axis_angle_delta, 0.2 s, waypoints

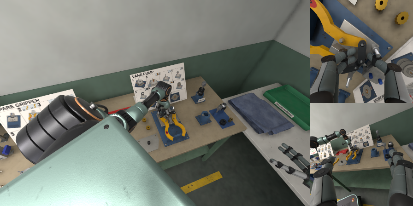R 600 -177 1147, 16 97 -16, 92 -21 -33, 126, tips 0 -75 146, 12 74 147, -12 74 147. L 514 389 948, 1 -6 -100, -14 99 -6, 27, tips 0 22 146, 12 -21 146, -12 -22 147. Base. Head 46 51. Camera 107 55 1701, 44 45 -77, 72 -70 0

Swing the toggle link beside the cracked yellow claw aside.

right position: 0.1 0.0 0.0
left position: 0.0 0.1 -0.2; gripper: 2.7; thumb: 0.0 0.0 0.0; index: 0.0 0.0 0.0; middle: 0.0 -0.1 0.0
base: 0.0 0.0 0.0
